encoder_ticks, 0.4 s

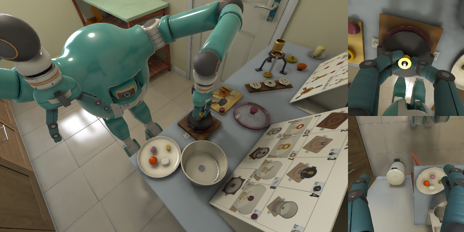R joints 22 134 40 126 -38 87 148, 303 -216 1074, 0 0 -100, 0 100 0, 126, tips 0 -75 146, 12 74 147, -12 74 147. L joints 128 64 -88 111 -73 84 -9, 463 128 933, 0 3 -100, 16 -99 -3, 11, tips 0 15 145, 12 -12 147, -12 -14 146. Torso joints 389. Base. Camera 683 -198 1422, -47 40 -79, 69 72 -5
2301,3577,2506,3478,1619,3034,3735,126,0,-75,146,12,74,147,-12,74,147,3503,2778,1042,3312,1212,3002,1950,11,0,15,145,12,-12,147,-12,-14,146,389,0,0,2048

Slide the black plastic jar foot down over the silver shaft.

2301,3577,2506,3478,1619,3034,3735,126,0,-75,146,12,74,147,-12,74,147,3490,2776,1037,3317,1199,2990,1954,1,0,1,139,12,0,142,-12,-1,141,389,0,0,2048
